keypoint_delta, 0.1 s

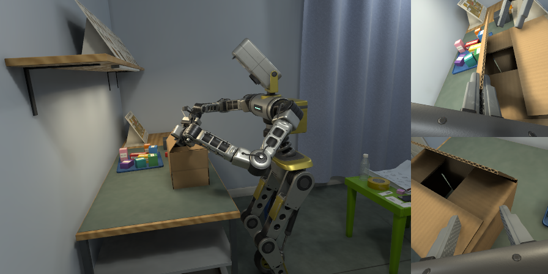R -145 346 1507, -46 63 -62, -80 0 60, 59. L -153 307 1273, -43 31 85, 76 63 16, 3. Base. Camera 556, -1 23 97, 100 6 0

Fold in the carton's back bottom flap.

R498503501502503501502503501 L531543509465471492484467496 B500500500
